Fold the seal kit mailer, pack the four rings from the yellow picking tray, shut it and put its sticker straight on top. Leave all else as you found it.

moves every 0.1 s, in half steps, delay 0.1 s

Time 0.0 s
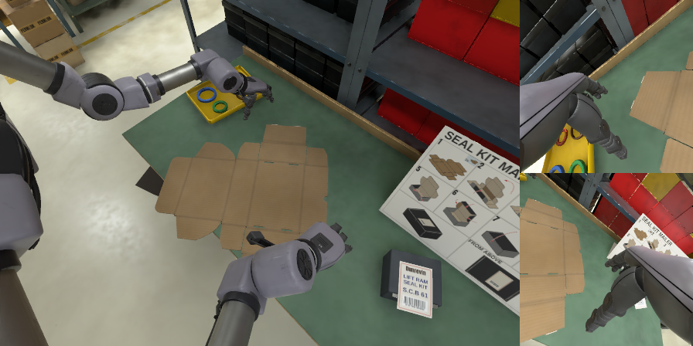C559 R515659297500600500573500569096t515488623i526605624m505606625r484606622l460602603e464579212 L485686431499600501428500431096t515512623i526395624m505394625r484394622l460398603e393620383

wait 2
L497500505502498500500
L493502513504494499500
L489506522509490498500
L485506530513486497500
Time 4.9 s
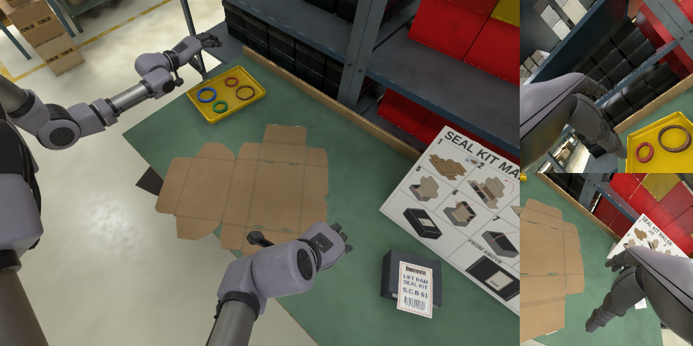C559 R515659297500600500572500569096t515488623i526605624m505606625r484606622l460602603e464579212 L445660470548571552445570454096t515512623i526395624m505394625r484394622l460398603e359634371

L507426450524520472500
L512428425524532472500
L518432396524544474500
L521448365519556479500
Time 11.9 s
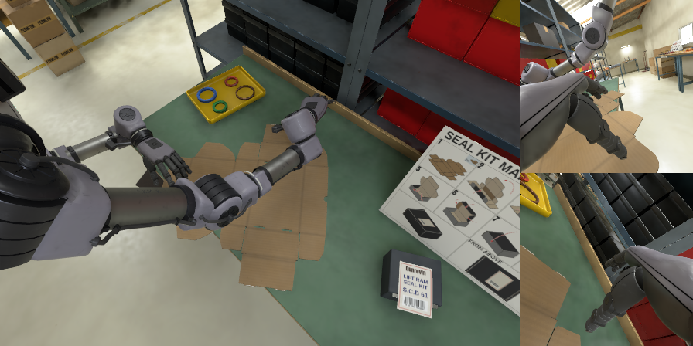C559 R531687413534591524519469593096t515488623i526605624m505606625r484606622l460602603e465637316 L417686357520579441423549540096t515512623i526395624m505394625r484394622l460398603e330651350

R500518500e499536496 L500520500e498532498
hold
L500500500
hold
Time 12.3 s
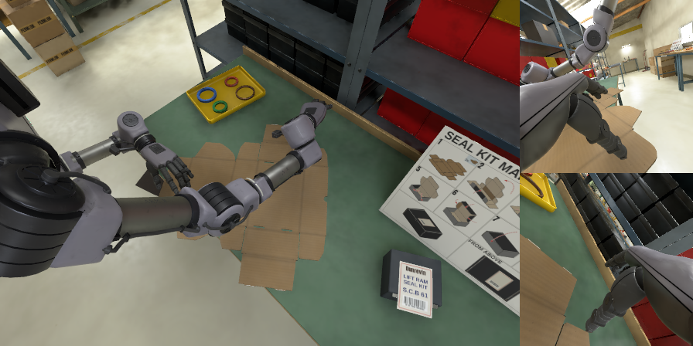C559 R531690413534591524519469593096t515488623i526605624m505606625r484606622l460602603e465642316 L417689357520579441423549540096t515512623i526395624m505394625r484394622l460398603e330655350

R500502500
hold
R500502500t500503501i500497501m500497500r500497500l501498501 L501502494t500497501i500503501m500503500r500504500l501502501
R500506500t500507501i499493501m500493500r501493500l501495503 L501504486t500494501i499507501m500507500r501507500l501505503
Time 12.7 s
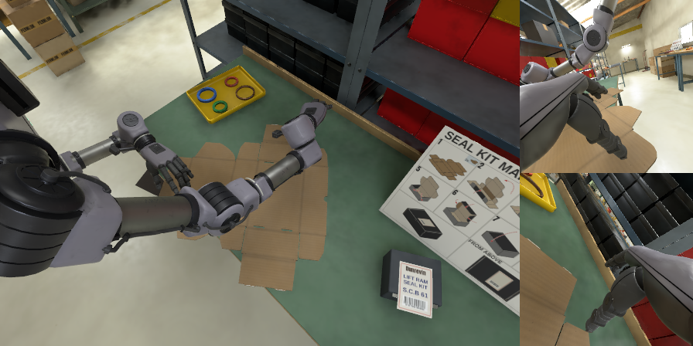C559 R531691413534591524519469593096t515488623i526605624m505606625r484606622l460602603e465642316 L417690357520579441423549540096t515512623i526395624m505394625r484394622l460398603e330655350

R500508500t500510501i499490501m500490500r501490500l502493504 L500508480t500490501i499510501m500510500r501510500l502507504
R500508500t500511500i499490500m500489500r501489500l501494503 L500508480t500489501i499510500m500511500r501510500l501506503
R500508502t500510500i499490500m500489500r501489500l501493503 L500508480t500489500i499510500m500511500r501511500l501507503
R500508500t500511500i499490500m500489500r501489500l502493503 L501508478t500489500i499510500m500511500r501511500l502507503
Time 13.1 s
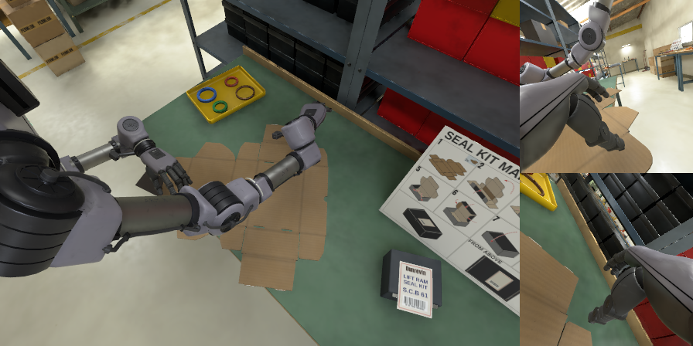C559 R531692413534591524519469593080t515500624i525594626m505595625r485594622l462594607e465641316 L417691353519579441423549540080t515501625i525406626m505405625r485405622l462406607e330654346

R498508500t500506500i500496500m500495500r500495500l502492502 L501508478t500496500i500502500m500501500r500505500
R500508500t500505500i500496500m500495500r500495500l501496501 L501508478t500481499i499509500m500505500r500505500l501507501
R500508502t500505500i500499500m500499500l501497500 L502508480t500499500i500501500m500502500r500501500l500501500
R500506500t500516500i499492500m500496500 L503508478t500497500m500502500r500502500l500502500
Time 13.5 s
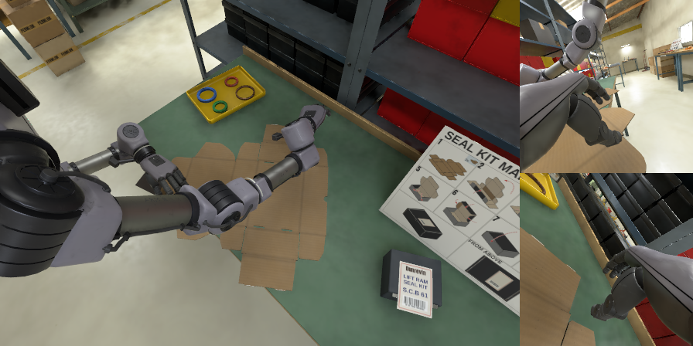C559 R531694414534591524519469593063t515508624i524586626m505586625r486585622l464586609e465641317 L417693347520579441423549540055t515485624i524417626m505413625r486414622l464415610e331653340

R500508500498500498500t500501500i500499500m500498500 L501508478t500506500i500499500m500502500r500501500l500501500
R500508500 L501508478
R500506502i500502500 L500508480
R500508500 L500508480
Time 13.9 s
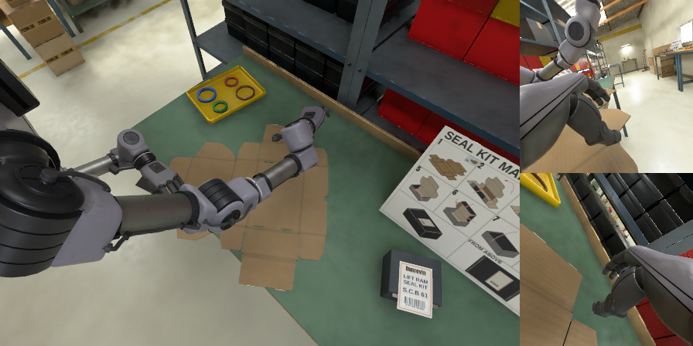C559 R531696414535591523518469593058t515512624i524584626m505584625r486584622l464585609e465641318 L417695343520579441423549540061t515491625i524415626m505415625r486415622l464416610e332652337

R500510500t500504500i500497500m500496500r500497500l501496500 L500508482t500497500i500502500m500503500r500503500l501502500
R500510500i500496500m500495500r500495500l501495500 L499512484t500495500i500504500m500505500r500505500l501504500
R500516500t500504500i500496500 L501518488m500505500
R498526500t500504500m500499500 L502524492i500504500
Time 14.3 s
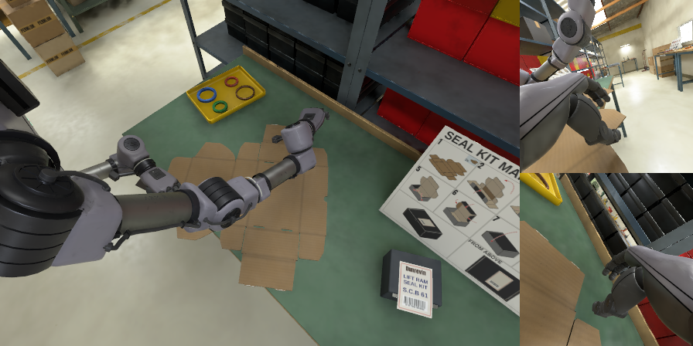C559 R531698414535591523518469593052t515514624i524581626m505580625r486581622l465581609e465640318 L417697339520579441423549540055t515488625i524418626m505418625r486419622l465419610e332651333

R498530500t500512498i500494499m500497499 L501526496t500491499i500504499m500502499l500501500
R500526502t499500500i500499500m500499500 L500526498t499500500i500501500m500501500
R500518502t500497500m500500501 L500520500t500501500
R500510500500500500500m500501500 Li500499500
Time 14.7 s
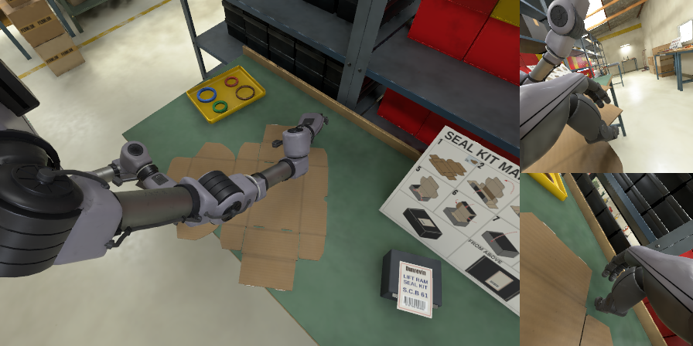C559 R531703414535591524518469593045t515518624i523578626m505579625r486580622l465580609e466638322 L417703338520579441423549540049t515484624i523421626m505421625r486420622l465420610e333651334

Ri500501500m500501500
Rt500496501
Rt500495501
R497504493 L502498502
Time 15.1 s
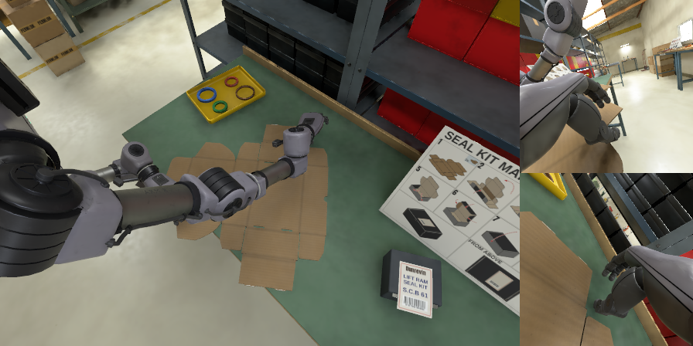C559 R531703414534591523519469593048t515517624i523579626m505579625r486580622l465580609e466637323 L417703338520579441423549540050t515486624i523421625m505421625r486420622l465420610e333651334

R494500489t500495501 L507496508
R491498484t500494501 L510496510
R489498483 L508498510
R496500483 L505498513
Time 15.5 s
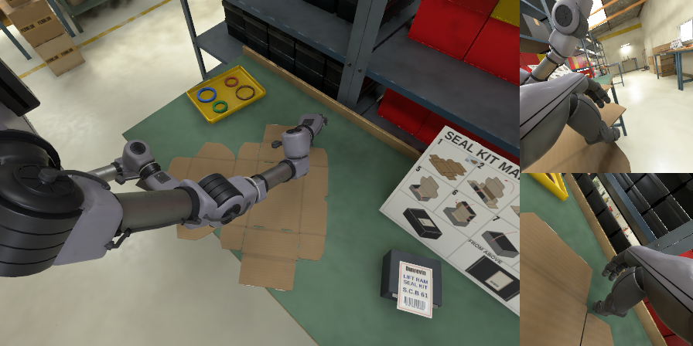C559 R530703412535591523518469593051t515513625i523579626m505579625r486580622l465580609e464641319 L419702340519579441423549540050t515486624i523421625m505421625r486420622l465420610e335652336

R507500479 L500498518502498498500
R521500468 L496500528507496497500
R533502452 L492500539509496498500
R540502439t501499499 L495498552513494499500
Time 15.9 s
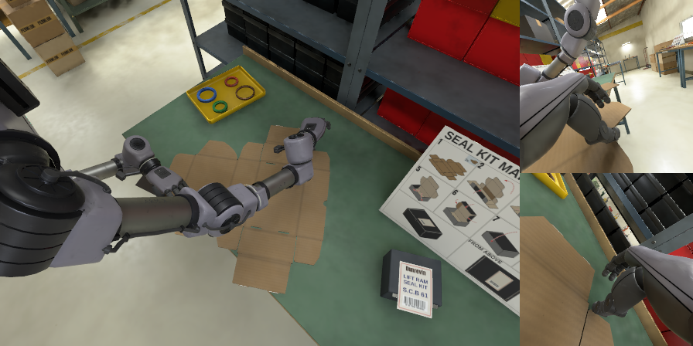C559 R533703407535591523518469593052t515513625i523579626m505579625r486580622l465580609e465642316 L419702345521580444422549540050t515486624i523421625m505421625r486420622l465420610e334653338

R545502426 L499496563515492499500
R543502413t500499499 L503496570515494497500
R540500410 L509498573515496497500
R536500409 L515500575513496497500
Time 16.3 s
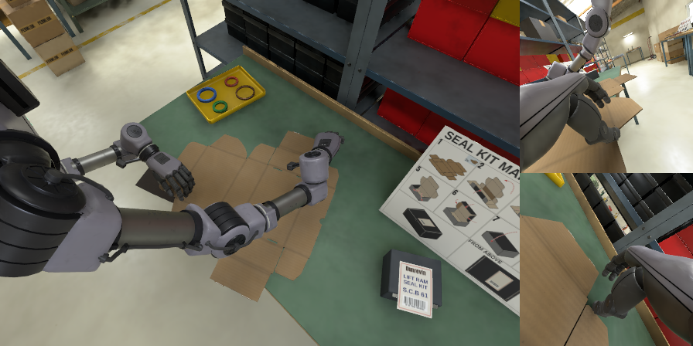C559 R542703390535591523518469593051t516513624i523579626m505579625r486580622l465580609e468644305 L419702360525585454421546542050t516486624i523421625m505421625r486420622l465420610e330654347

R531500411 L521502574511496496500
R524502409t500500501 L527502575511496496500
R517502410 L534500573511498498500
R511502408 L540500570508498500500
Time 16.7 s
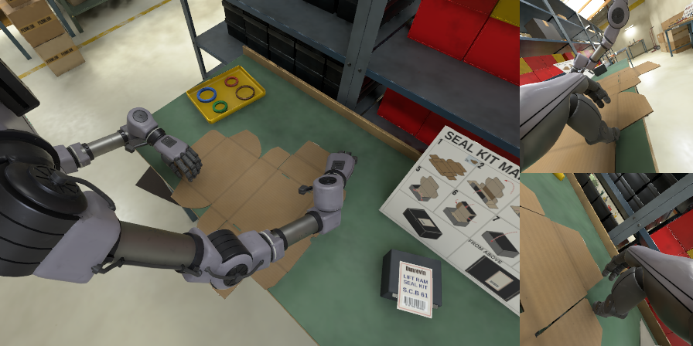C559 R548703370535591524518469593051t515513624i523579626m505579625r486580622l465580609e469646291 L424702377529588462421544543050t516486624i523421625m505421625r486420622l465420610e332657360

R508500408 L548500572t499500500
R501502410 L552500571
R494502413t500500499 L557500567502500500500
R489502416 L562500564
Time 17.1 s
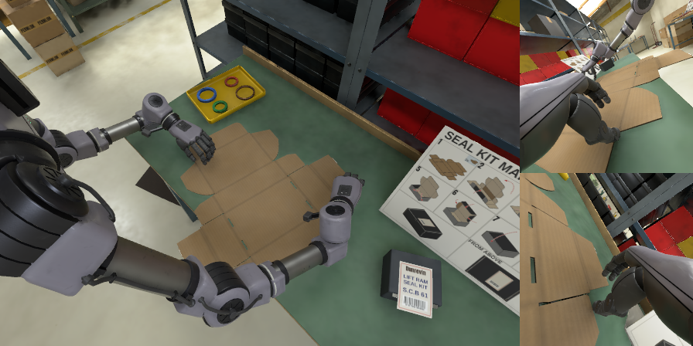C559 R549703348535591524518469593050t515514625i523579626m505579625r486580622l465580609e467647270 L437702394529589464421543544050t515486624i523421625m505421625r486420622l465420610e347657376

R485502417 L567500559504500501500
R478500420 L574500557
R472500422t500500501 L577500553
R468502430 L576500547
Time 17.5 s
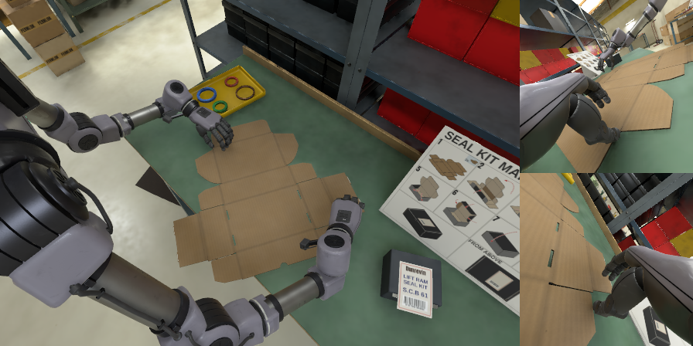C559 R544703330535591523518469593050t515514624i523579626m505579625r486580622l465580609e462645254 L452702407528589465421542544050t515486624i523421625m505421625r486420622l465420610e364654388

R467502436 L577498543
R470502449 L569500533
R475502462 L552500523504500499500
R481502475 L534500513
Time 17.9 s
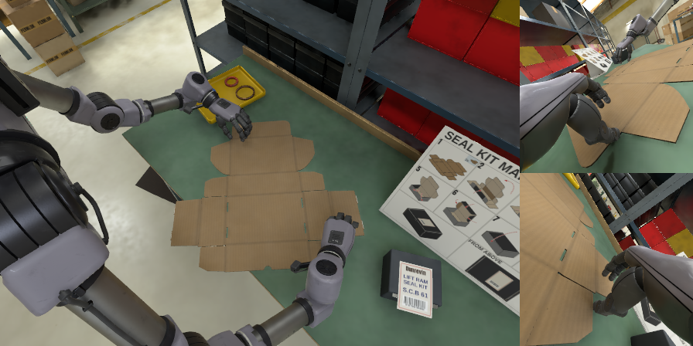C559 R538703319535591524518469593050t514515625i523579626m505579625r486580622l465580609e457641242 L467702414528589465422542545050t515486624i523421625m505421625r486420622l465420610e379646398

L513500505
R498500498
hold
L500500500
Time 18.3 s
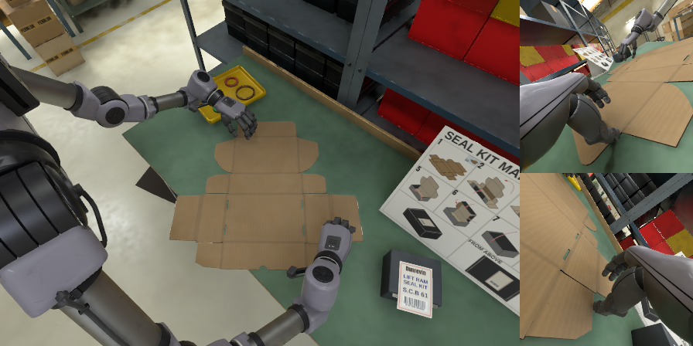C559 R537703317535591524518469593050t515515625i523579626m505579625r486580622l465580609e457640240 L469702415529590466421542545050t515486624i523421625m505421625r486420622l465420610e381644399

hold
R500500502500498500500 L498500502500498500500 B500500499
B501501498
R501500504 L496500501 B501501497
R501500506 L496500501 B501502496
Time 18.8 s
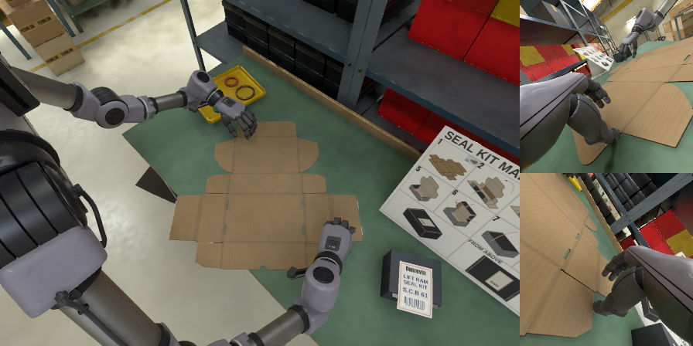C559 R537703317535591524518469593050t515515625i523579626m505579625r486580622l465580609e457641241 L469702415529590466421542545050t515486624i523421625m505421625r486420622l465420610e381645398

R501500506500498500500 L494500501500498500500 B501502496
R501500506 L492502500 B502502495
R501500506500498500500 L491500502500496500500 B502503494
R500500508500496500500 L491500502 B503503492
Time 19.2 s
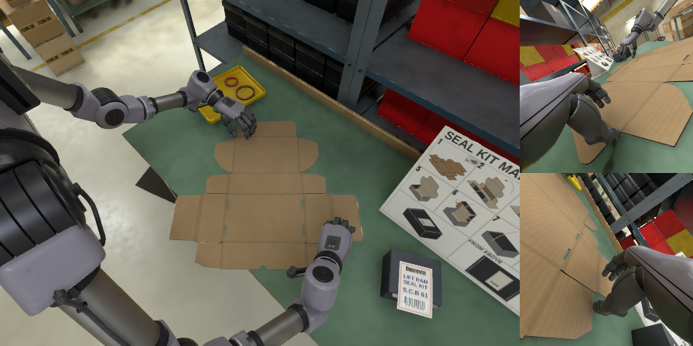C559 R537703317535591523518469593050t515515625i523579626m505579625r486580622l465580609e456641242 L469702415529590466421542545050t515486624i523421625m505421625r486420622l465420610e380646399

R500500510500496500500 L487502501500496500500 B503503492
R502500511500496500500 L489500502 B503504491
R502500511500496500500 L487500501500496500500 B503504490
R499502512500496500500 L485500503500496500500 B503505489
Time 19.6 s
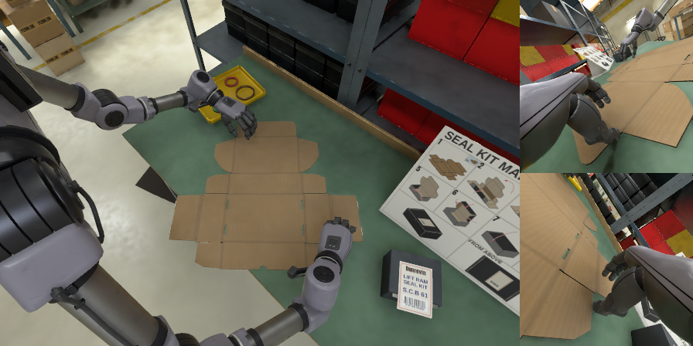C559 R537703317535591524518469593050t515515625i523579626m505579625r486580622l465580609e455642243 L469702415529590466421542545050t515486624i523421625m505421625r486420622l465420610e379648399

R501500513500496500500 L485500501500496500500 B504505489
R501500515500494500500 L484500501500494500500 B504505488
R501500516500494500500 L483500503498494500500 B505505487
R501500515500496500500 L482500500498494500500 B505506485
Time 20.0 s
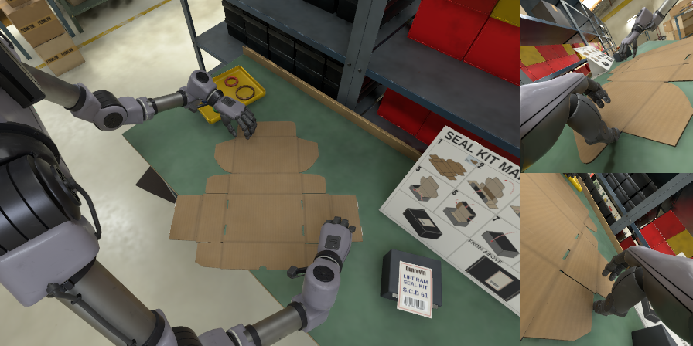C559 R537703317535591524517469593050t515515625i523579626m505579625r486580622l465580609e453643246 L469702415529590467421542545050t515486624i523421625m505421625r486420622l465420610e377650400

R503500517500494500500 L481500504500494500500 B505506485
R501500516500494500500 L479500502500494500500 B505507485
R503500517500494500500 L479500502500494500500 B505507484
R502500519500492500500 L477500503500494500500 B506507483
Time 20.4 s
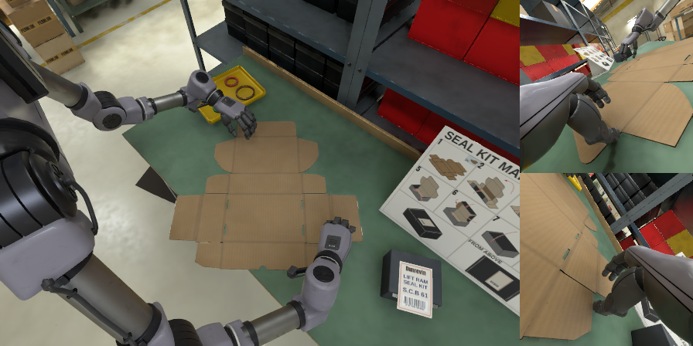C559 R537703317535591524518469593050t515515625i523579626m505579625r486580622l465580609e451644250 L469702415529590466421542545050t515486624i523421625m505421625r486420622l465420610e374652403

R502500519500492500500 L477500503500494500500 B506507482
R502500521500494500500 L477500501500492500500 B506508482
R501500523500494500500 L475500501500492500500 B506508481
R501500523500492500500 L475502503500492500500 B507508481
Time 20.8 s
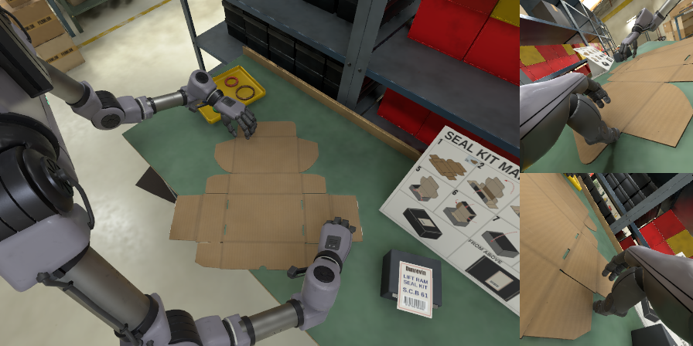C559 R536703318535591524518469593050t515515625i523579626m505579625r486580622l465580609e449645254 L469702415529590467421542545050t515486624i523421625m505421625r486420622l465420610e372654406

R502500521500492500500 L477500503500492500500 B507508480
R503500523500492500500 L473500502500492500500 B507509479
R501502523500492500500 L471500504500492500500 B507509479
R501500525500490500500 L471500504500492500500 B507509479
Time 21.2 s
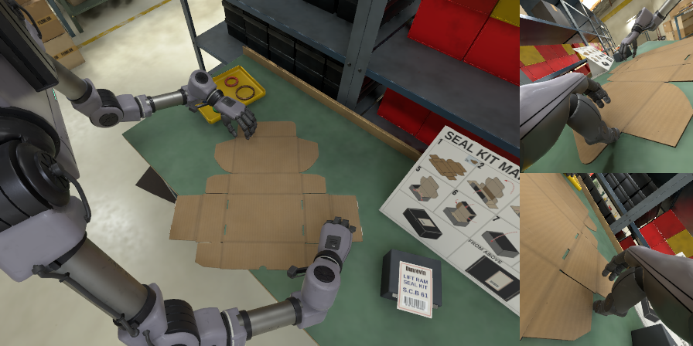C559 R537703318535591523518469593050t514515625i523579626m505579625r486580622l465580609e447646259 L469702416529590467421542545050t515486624i523421625m505421625r486420622l465420610e369656410

R503500525500490500500 L473500502498492500500 B507509478
R501500525500492500500 L471502502498492500500 B508509477
R501500525500492500500 L471500504500490500500 B508510477
R503500525500490500500 L471500504500490500500 B508510477
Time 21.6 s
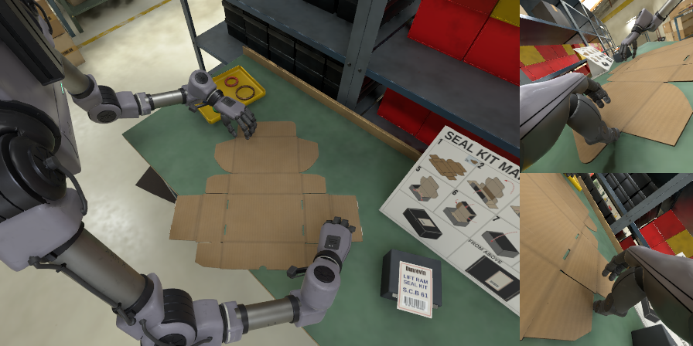C559 R537703317535591523518469593049t515515625i523579626m505579625r486580622l465580609e445646264 L469702415529590466421542545050t515486624i523421625m505421625r486420622l465420610e367656415

R502500527500490500500 L469500503500490500500 B508509477
R502500527500492502500 L469500502500490500500 B508509476
R503500525500490500500 L469500502500490500500 B508510476
R500500527502490500500 L469500503500492500500 B508511476
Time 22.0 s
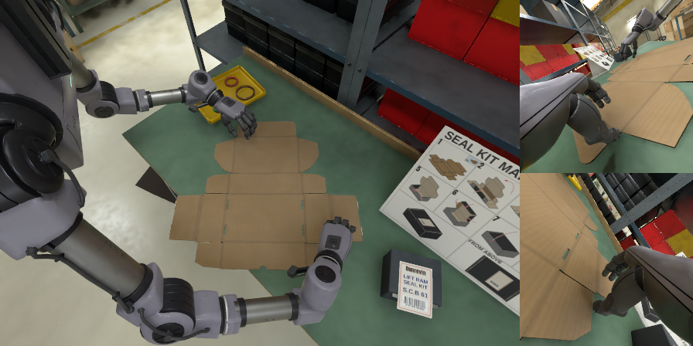C559 R537703317535591523518469593050t515515625i523579626m505579625r486580622l465580609e444647269 L469702415529590467421542544050t515486624i523421625m505421625r486420622l465420610e364656421

R502500529502490500500 L469502503500492500500 B508510476
R502500527500490500500 L469500503500490500500 B508510475
R503500525498490500500 L469500502500490500500 B508510475
R502500529500490500500 L467500503500490500500 B509511474
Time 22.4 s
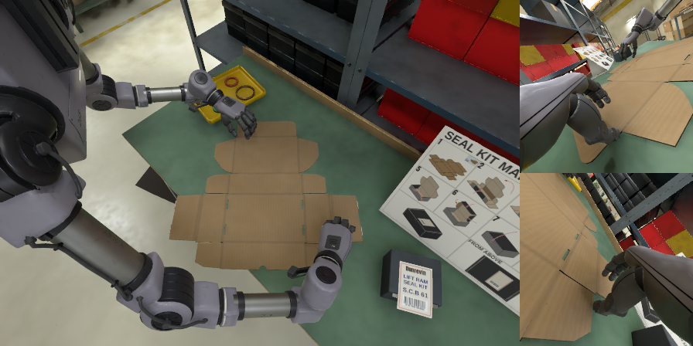C559 R537703317535591524517469593050t515515625i523579626m505579625r486580622l465580609e444647274 L469702415528590467421542545050t515486624i523421625m505421625r486420622l465420610e363655427

R502500529500490500500 L468500505498490500500 B509510475
R502500527500490500500 L469500503498490500500 B509510475
R502500527500490500500 L467502501500490500500 B508511475
R502500527500490500500 L467500503500490500500 B508511475
